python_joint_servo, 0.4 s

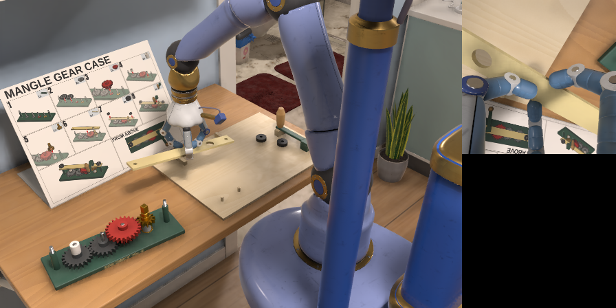R joints 12 24 20 109 -8 49 -75, 490 41 95, 0 4 -100, 6 100 4, 22, tips 0 -11 127, 23 8 131, -22 6 131. Torso joints 530. Base. Camera -393 658 843, 62 -53 -58, -66 -75 -1
arm.servo_j([0.206, 0.425, 0.342, 1.895, -0.136, 0.848, -1.310])
arm.gripper.move(0.022)
arm.move_thumb(0.000, -0.011, 0.127)
arm.move_index(0.023, 0.008, 0.131)
arm.move_middle(-0.022, 0.006, 0.131)
torso.move(0.530)
base.move(0.000, 0.000, 0.000)

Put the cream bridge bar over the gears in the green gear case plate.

arm.servo_j([-0.027, 0.411, 0.360, 1.915, -0.186, 0.862, -1.013])
arm.gripper.move(0.008)
arm.move_thumb(0.000, -0.012, 0.127)
arm.move_index(0.008, 0.005, 0.123)
arm.move_middle(-0.007, 0.004, 0.123)
